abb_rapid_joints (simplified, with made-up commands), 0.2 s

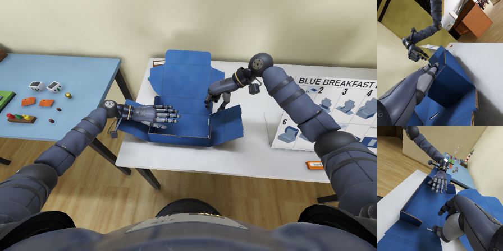R joints 45 33 -43 88 86 -80 -39, 512 -113 127, -17 9 -98, 22 97 6, 16, tips 15 26 124, 15 69 125, 6 43 69, -10 41 62, -21 39 56. L joints 29 34 -41 74 112 -64 -100, 508 115 18, 14 -49 -86, 12 87 -47, 28, tips 54 -105 74, 27 -143 97, 4 -153 102, -17 -145 97, -40 -123 85. Torso joints 719. Base. Head -1 58. Camera 117 -1 635, 53 -1 -85, -2 -100 0
T_ROB_R: MoveAbsJ [44.5,33.3,-42.5,88.4,85.8,-79.6,-38.7], v10, fine, tool0;
T_ROB_R: g_MoveTo 15.7;
T_ROB_R: Set_thumb [14.8,25.6,124.4];
T_ROB_R: Set_index [15.1,69.2,125.4];
T_ROB_R: Set_middle [6.3,43.4,68.7];
T_ROB_R: Set_ring [-9.5,40.5,61.7];
T_ROB_R: Set_little [-21.1,39.5,56.0];
T_ROB_L: MoveAbsJ [29.4,34.3,-41.5,73.7,112.5,-63.9,-100.1], v10, fine, tool0;
T_ROB_L: g_MoveTo 28.4;
T_ROB_L: Set_thumb [53.9,-104.6,74.3];
T_ROB_L: Set_index [26.5,-143.1,97.0];
T_ROB_L: Set_middle [4.2,-153.0,101.7];
T_ROB_L: Set_ring [-17.4,-144.6,97.1];
T_ROB_L: Set_little [-39.9,-123.1,85.2];
Set_torso [718.8];
Set_base [0.0,0.0,0.0];
Set_head [-1.2,58.3];

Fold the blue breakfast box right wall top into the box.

T_ROB_R: MoveAbsJ [47.9,30.8,-42.0,81.5,83.2,-76.9,-47.7], v300, fine, tool0;
T_ROB_R: g_MoveTo 24.0;
T_ROB_R: Set_thumb [14.8,19.8,123.9];
T_ROB_R: Set_index [14.6,73.6,124.7];
T_ROB_R: Set_middle [6.3,42.8,70.1];
T_ROB_R: Set_ring [-9.5,40.5,63.7];
T_ROB_R: Set_little [-21.1,39.5,58.0];
T_ROB_L: MoveAbsJ [28.7,33.7,-41.2,72.7,112.6,-63.6,-101.9], v30, fine, tool0;
T_ROB_L: g_MoveTo 30.0;
T_ROB_L: Set_thumb [56.9,-102.6,74.3];
T_ROB_L: Set_index [26.5,-143.2,96.9];
T_ROB_L: Set_middle [4.2,-153.1,101.6];
